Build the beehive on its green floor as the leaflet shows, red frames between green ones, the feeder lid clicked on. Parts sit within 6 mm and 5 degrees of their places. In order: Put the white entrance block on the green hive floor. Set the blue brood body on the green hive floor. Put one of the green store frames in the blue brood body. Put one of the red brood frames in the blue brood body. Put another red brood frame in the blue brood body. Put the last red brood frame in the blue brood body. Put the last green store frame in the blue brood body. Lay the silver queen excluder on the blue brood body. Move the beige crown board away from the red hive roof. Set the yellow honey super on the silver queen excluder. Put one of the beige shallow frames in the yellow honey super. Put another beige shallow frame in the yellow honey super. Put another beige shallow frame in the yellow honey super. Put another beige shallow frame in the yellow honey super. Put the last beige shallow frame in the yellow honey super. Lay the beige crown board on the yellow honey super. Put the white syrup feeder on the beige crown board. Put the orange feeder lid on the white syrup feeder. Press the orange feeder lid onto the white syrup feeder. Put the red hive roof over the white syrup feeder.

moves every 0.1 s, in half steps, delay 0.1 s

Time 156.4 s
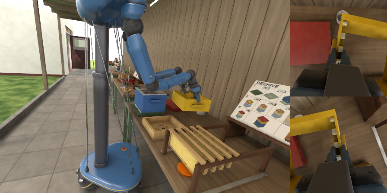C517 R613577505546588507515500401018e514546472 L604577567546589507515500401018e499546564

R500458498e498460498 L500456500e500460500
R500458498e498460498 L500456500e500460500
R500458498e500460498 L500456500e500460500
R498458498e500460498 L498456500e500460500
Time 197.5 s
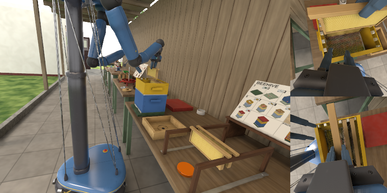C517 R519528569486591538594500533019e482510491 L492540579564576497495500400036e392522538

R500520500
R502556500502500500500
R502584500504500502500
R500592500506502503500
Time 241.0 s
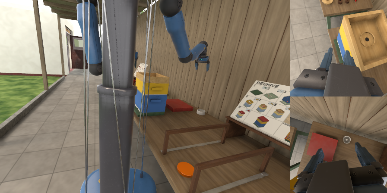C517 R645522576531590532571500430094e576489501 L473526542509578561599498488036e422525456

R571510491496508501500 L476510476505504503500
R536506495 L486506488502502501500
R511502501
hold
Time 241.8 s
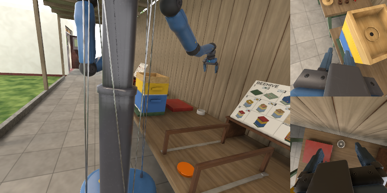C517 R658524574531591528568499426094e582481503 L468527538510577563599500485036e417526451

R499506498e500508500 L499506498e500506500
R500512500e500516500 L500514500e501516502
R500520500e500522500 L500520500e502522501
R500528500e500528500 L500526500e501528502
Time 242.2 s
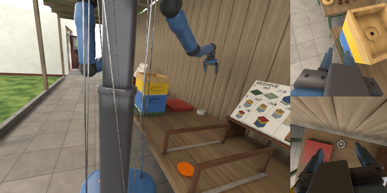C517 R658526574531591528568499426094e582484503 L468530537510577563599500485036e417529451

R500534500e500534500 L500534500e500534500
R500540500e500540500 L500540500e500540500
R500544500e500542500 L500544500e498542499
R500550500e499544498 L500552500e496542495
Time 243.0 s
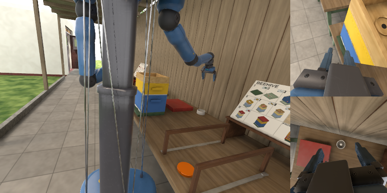C517 R658544574531591528568499426094e582500503 L468547537510577563599500485036e416544450

R499542498e500542500 L500542500e500542500
R500540500e500542500 L500540500e500540500
R500538500e500540500 L500538500e501540502
R500540500e500540500 L500540500e500540500
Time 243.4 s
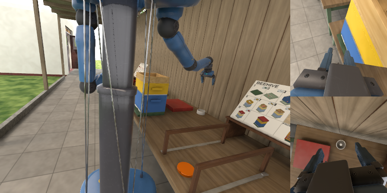C517 R658554574531591528568499426094e582512503 L469558537510577563599500485036e416556450

R500540500e500540500 L500540500e500540500
R499538498e500540500 L498538499e500540500
R499538498e500540500 L498540499e500540500
R500540500e500540500 L500540500e500540500
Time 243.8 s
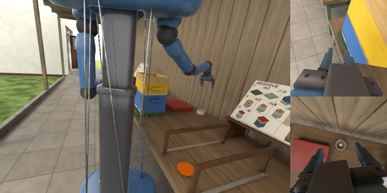C517 R658563574531591528568499426094e582521503 L468567537510577563599500485036e416564450

R500538500e500540500 L500538500e502540501
R500536500e500540500 L500536500e502540501
R500540500e500540500 L500540500e500540500
R500540500e500540500 L500540500e500540500
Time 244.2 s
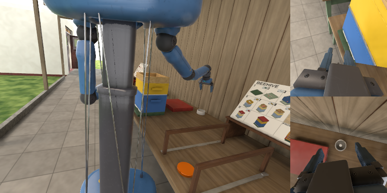C517 R658571574531591528568499426094e582527503 L468575537510577563599500485036e416571450

R500538500e500540500 L499538498e501540502
R500540500e500542500 L500540500e500540500
R500542500e500542500 L500542500e500540500
R499540498e500542500 L500540500e501542502
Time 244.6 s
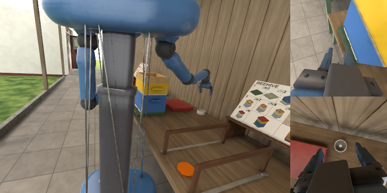C517 R658580574531591528568499426094e582536503 L468584537510577563599500485036e416580450

R499538498e500542500 L500538500e501542502
R500542500e500542500 L500542500e500540500
R500542500e500542500 L499542498e500540500
R500540500e500542500 L499542498e500542500
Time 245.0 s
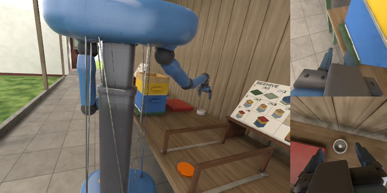C517 R658591574531591528568499426094e582548503 L468594538510577563599500485036e416592450

R500538500e500542500 L500540500e500542500
R500540500e500542500 L500542500e500542500
R500540500e500542500 L500540500e500542500
R500540500e500542500 L500540500e501542502
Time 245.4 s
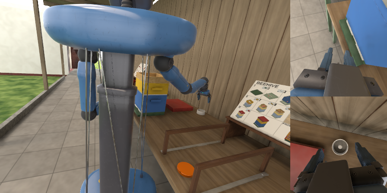C517 R658600574531591528568499426094e582557503 L468604537510577563599500485036e416601450

R500540500e500542500 L500538500e501542502
R500536500e500542500 L500536500e503542503
R500528500e500540500 L500530500e506540505
R500520500e500530500 L500522500e503530503
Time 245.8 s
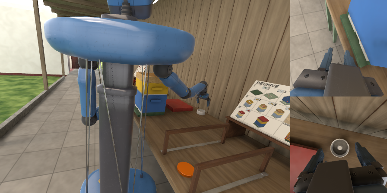C517 R658607574531591528568499426094e582564503 L468611537510577563599500485036e417608451

R500514500e500518500 L499514498e501516502
R499508498 L499508498e500506500
hold
hold
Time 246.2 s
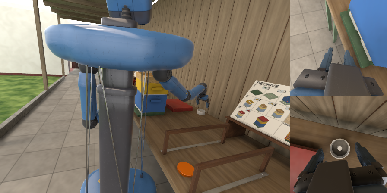C517 R658611574531591528568499426094e582569503 L469614537510577563599500485036e417613451

hold
R500526500
R501552502
R498562501502502501500
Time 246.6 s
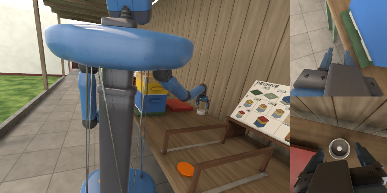C517 R658616574531591528568499426094e582569503 L468615537510577563599500485036e417613451

R498558501
R500550500500500500500
R500536500
R500518500
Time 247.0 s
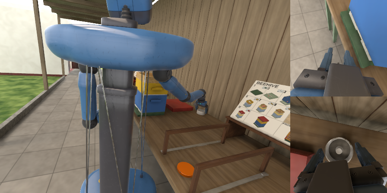C517 R658627574531591528567500426094e582569503 L469615537510577563599500485036e417613451

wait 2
R500498500500500500460
R500500500500500500460
R500500500500500500460
hold
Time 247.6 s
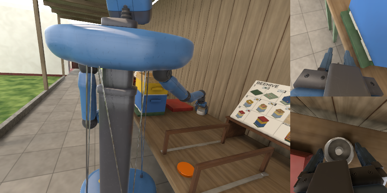C517 R658628574531591528567500426094e582569503 L468615537510577563599500485036e417613451

R499498498500500500460
R499498498500500500460
R500496500500500500490
R500474500500500500490
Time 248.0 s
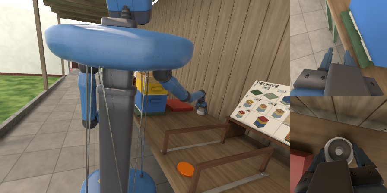C517 R658628574531591528567500426078e582569503 L468615537510577563599500485036e417613451

R500444500500500500490
R498412501
R499388502
R498374507500496500500
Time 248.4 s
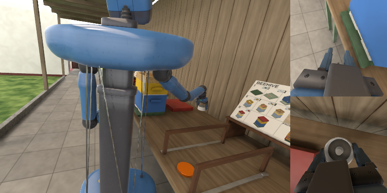C517 R658613574531591529567500426078e582570503 L469615537510577563599500485036e417613451

R494368516500492500500
R483372532500484500500
R470380547500476500500
R449396561500464500500
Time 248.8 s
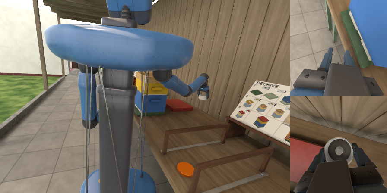C517 R655585580529590532574500433078e585560507 L469615537510577563599500485036e417613451

R427416570500456500500
R406436570500452500500
R390452566500448500500
R379468557500448500500
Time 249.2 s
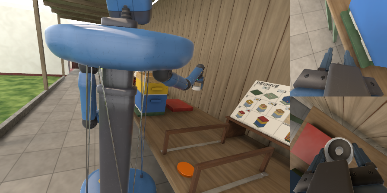C517 R638568595517591539592500461078e582549515 L468615537510577563599500485036e417613451

R376484547501450502500
R384510537501456502500
R399536526500464500500
R433554514500478500500
